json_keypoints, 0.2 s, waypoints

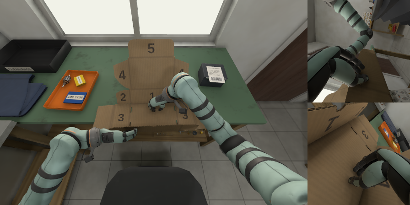R 447 -15 776, 7 -4 -100, 1 100 -4, 14, tips 13 26 105, 17 53 105, 3 52 105. L 323 87 820, 49 -53 -69, 19 84 -50, 13, tips 12 -27 105, 17 -52 106, 4 -52 105. Base. Head 0 45. Camera 188 1 1262, 52 0 -85, 0 -100 0
{"right": {"points": [438.7, -9.9, 895.6, 446.8, -31.6, 776.7, 447.2, 2.0, 775.4], "thumb": [13.3, 26.1, 104.9], "index": [17.2, 52.5, 105.2], "middle": [3.5, 52.1, 105.5]}, "left": {"points": [263.8, 150.4, 902.6, 326.0, 100.8, 811.3, 319.7, 73.2, 827.8], "thumb": [12.4, -26.6, 104.8], "index": [17.5, -52.3, 105.6], "middle": [3.6, -51.6, 104.8]}, "base": [0.0, 0.0, 0.000], "head": [0.000, 0.788]}

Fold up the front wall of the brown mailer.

{"right": {"points": [438.1, -9.5, 889.7, 446.3, -34.0, 771.0, 446.7, 3.1, 769.2], "thumb": [13.7, 25.9, 104.7], "index": [18.7, 59.2, 106.8], "middle": [3.5, 52.3, 105.5]}, "left": {"points": [290.2, 145.1, 912.3, 341.3, 102.7, 811.0, 338.0, 73.7, 827.0], "thumb": [12.4, -26.0, 104.6], "middle": [3.1, -52.4, 104.8]}, "base": [-0.2, 0.0, 0.000]}
